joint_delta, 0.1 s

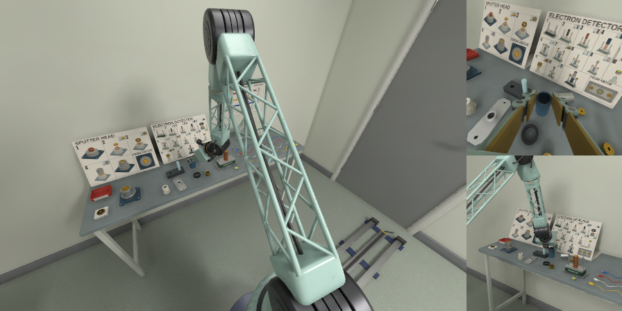R joints 9 47 119 138 40 12, 923 4 113, 71 32 -63, 41 -91 0, 43. Torso joints 153. Base. Camera 57 168 776, 69 -39 -61, -49 -87 0

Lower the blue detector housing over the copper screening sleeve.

R509455529516484509490
